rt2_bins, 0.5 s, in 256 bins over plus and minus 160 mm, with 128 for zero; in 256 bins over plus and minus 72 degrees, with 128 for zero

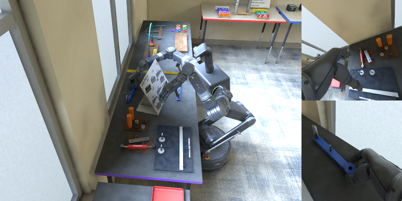R 585 -408 20, 7 35 -93, 98 -18 0, 32, tips 15 20 124, 24 68 125, 6 68 125, -10 40 62, -21 39 56. L 529 250 379, 0 0 -100, -100 0 0, 96, tips 15 12 123, 21 -106 124, 4 -106 125, -13 -107 122, -28 -104 102. Base. Camera 1021 1319 1313, -25 -73 -63, -95 33 0

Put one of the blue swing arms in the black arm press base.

0 109 74 129 128 128 146 208 128 129 128 128 127 128 128 127 128 128 128 125 128 128 126 128 128 128 128 128 128 0 128 128 128 128 128 128 128 128 128 128 128 128 128 128 128 128 128 128
